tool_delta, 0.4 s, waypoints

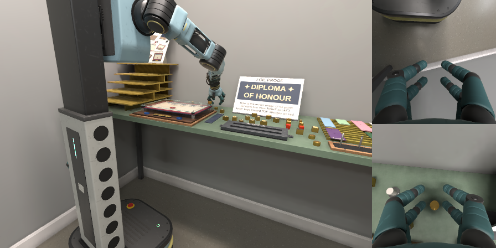R 211 219 1280, 23 75 63, 94 1 -35, 33, tips 18 -25 131, 19 24 131, -19 24 131, -19 -24 131. L -623 593 995, -12 98 -15, -61 -19 -77, 26, tips 18 21 131, 19 -21 131, -19 -21 131, -19 21 131. Base. Camera 1074, 0 29 96, 100 -2 0

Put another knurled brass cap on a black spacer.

R482501520500500500501t500500500i500500500m500500500r500500500 L500500500500500500501t500500500i500500500m500500500r500500500 B500500500
